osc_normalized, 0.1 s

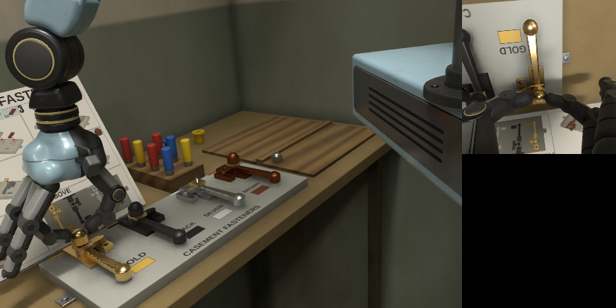R 253 647 61, -4 6 -100, -60 80 7, 22, tips 0 -24 158, 30 109 169, 0 21 160, -30 111 168. Base. Camera -372 403 401, 94 -1 -35, -6 -99 -11

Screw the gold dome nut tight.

[-0.003, -0.001, 0.003, 0.000, 0.000, 0.305, 0.68, 0.000, 0.000, 0.000, 0.000, 0.019, -0.013, 0.000, 0.000, 0.000, 0.000, 0.016, -0.013, 0.000, 0.000, 0.000]
